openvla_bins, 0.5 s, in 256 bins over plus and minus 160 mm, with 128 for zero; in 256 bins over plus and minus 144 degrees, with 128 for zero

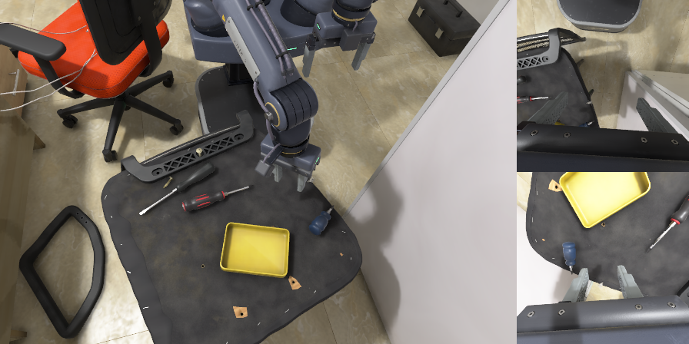R 70 19 705, 7 58 81, -86 -37 34, 46. L 164 -236 708, -6 51 86, 97 -19 17, 110. Camera 1275, 6 -51 -86

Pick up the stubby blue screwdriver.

179 168 129 127 133 134 106 128 128 128 128 128 128 255
